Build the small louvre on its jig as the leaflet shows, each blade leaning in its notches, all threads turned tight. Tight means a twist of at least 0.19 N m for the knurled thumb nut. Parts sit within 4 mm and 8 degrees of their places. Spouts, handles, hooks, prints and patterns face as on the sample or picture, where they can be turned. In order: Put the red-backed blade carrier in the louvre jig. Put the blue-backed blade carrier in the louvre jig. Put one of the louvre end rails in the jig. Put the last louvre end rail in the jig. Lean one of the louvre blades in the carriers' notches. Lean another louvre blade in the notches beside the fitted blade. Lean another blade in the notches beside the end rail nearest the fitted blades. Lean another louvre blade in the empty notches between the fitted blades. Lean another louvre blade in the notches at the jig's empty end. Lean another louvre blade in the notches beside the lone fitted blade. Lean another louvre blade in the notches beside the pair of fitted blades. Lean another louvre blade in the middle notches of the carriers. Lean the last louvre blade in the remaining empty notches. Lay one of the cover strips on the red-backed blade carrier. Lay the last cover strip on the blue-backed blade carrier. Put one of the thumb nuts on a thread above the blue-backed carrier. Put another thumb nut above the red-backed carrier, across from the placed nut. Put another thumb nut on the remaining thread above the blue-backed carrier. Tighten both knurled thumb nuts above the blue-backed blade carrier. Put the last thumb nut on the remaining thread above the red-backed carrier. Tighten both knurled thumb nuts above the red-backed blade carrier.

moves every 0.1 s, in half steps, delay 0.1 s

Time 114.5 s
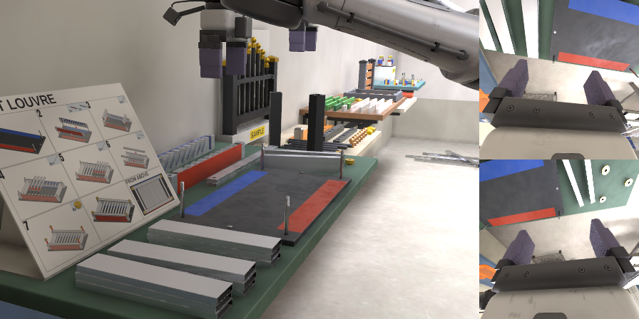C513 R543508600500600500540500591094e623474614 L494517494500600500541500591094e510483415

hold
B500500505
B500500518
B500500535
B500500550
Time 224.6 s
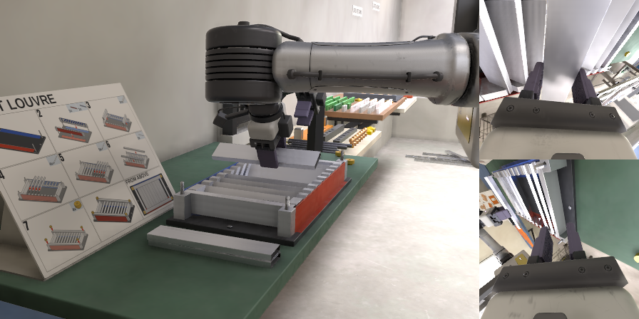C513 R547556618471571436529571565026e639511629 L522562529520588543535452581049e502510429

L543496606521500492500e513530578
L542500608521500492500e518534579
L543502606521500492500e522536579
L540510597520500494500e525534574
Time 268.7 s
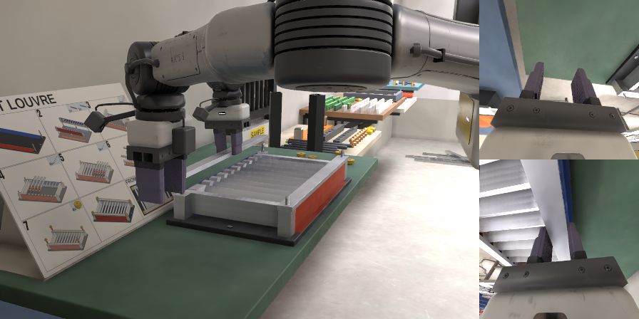C513 R497566554507600497408507540028e561505598 L474557435500600500541500591048e521499369

hold
R502502501
R502506501500502500500
R500514500
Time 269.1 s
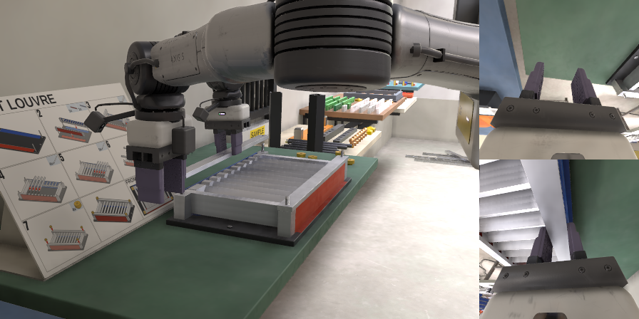C513 R497567554507600497408507540028e562505598 L474557435500600500541500591048e521499369

R497520501
R497532501
R499538502
R500530500503500507500
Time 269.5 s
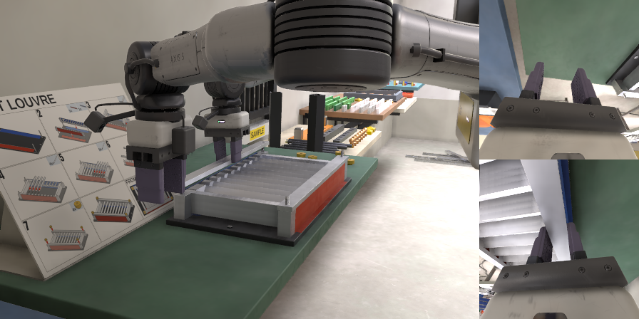C513 R497572554507600497409508540028e561507597 L474557434500600500541500591048e521499369

R500518500506500513500
R500508500504500512500
hold
hold
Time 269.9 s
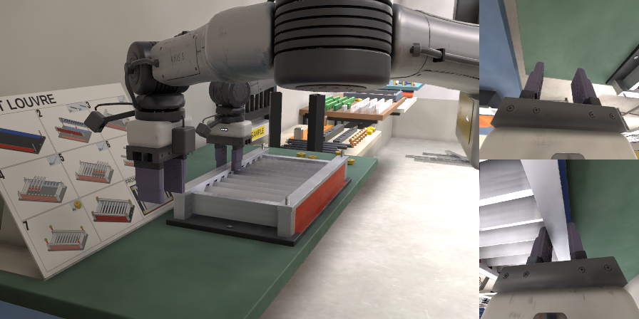C513 R496576554500600500409500541028e562509598 L474557435500600500541500591048e521499369

R500502500500500500512
hold
hold
hold
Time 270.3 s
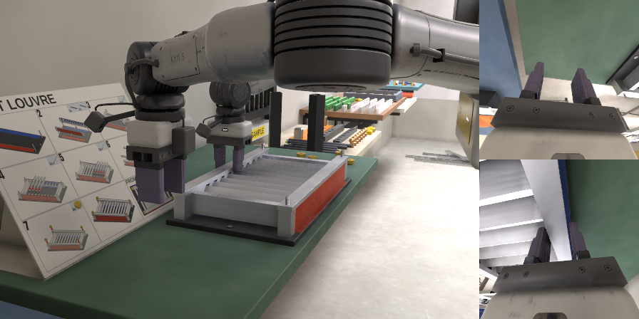C513 R497576554500600500409500541038e562509598 L474557435500600500541500591048e521499369

R500496500
R502482501
R503466507e508474507
R516452531500502500500
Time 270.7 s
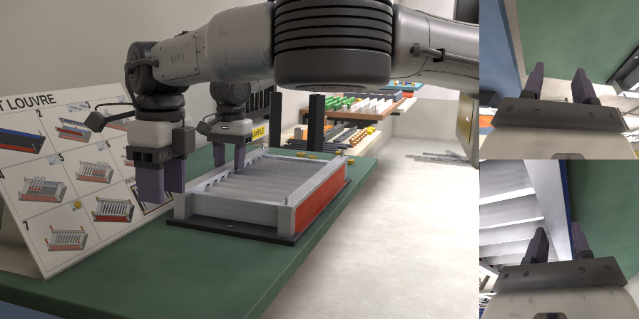C513 R497573554500600500409500541040e562509599 L474557434500600500541500591048e521499369

R532446559500504500500
R546462582500506500500
R552480595500508500500
R555498599501510498500e576494556
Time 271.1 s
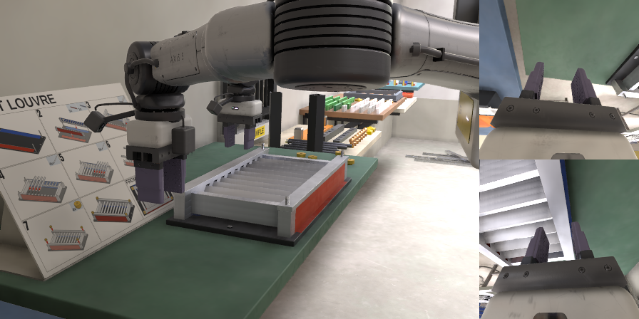C513 R504565567499600500410499544040e571503607 L474557435500600500541500591048e521499369

R555502599501510498500e579494550
R555506599500510500500e580500546
R557508600498510499500
R554506600500508500500
